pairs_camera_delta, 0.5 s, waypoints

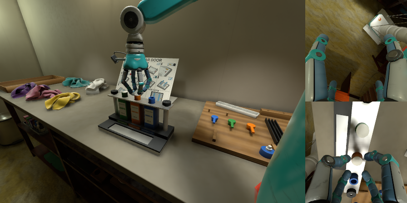R -57 -45 449, 0 92 40, 92 -16 37, 36, tips 0 -24 123, 30 0 123, 0 26 123, -23 0 123. L -403 -54 -153, 0 92 39, 70 -28 66, 126, tips 0 73 123, 73 0 123, 0 -73 123, -73 0 123. Base. Head -46 23. Camera 1111, 0 -92 -39

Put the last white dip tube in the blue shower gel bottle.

R: position x=+3 y=-6 z=-2 grip=-1 thumb thumb_x=+0 thumb_y=+0 thumb_z=+0 index index_x=-5 index_y=+0 index_z=+1 middle middle_x=+0 middle_y=-1 middle_z=+0 ring ring_x=+0 ring_y=+0 ring_z=+0 | L: position x=+0 y=+0 z=+0 | base forward=+0 left=+0 turn_left=+0.0 | head pan=+0.2 tilt=+0.0
